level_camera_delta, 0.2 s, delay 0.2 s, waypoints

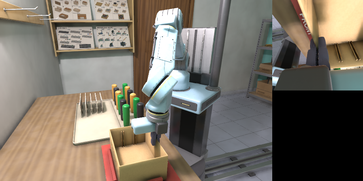R 58 340 465, -3 100 8, -96 0 -28, 2. Camera 427, -1 33 94, 100 2 0

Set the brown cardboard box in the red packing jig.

R500501500500500500516
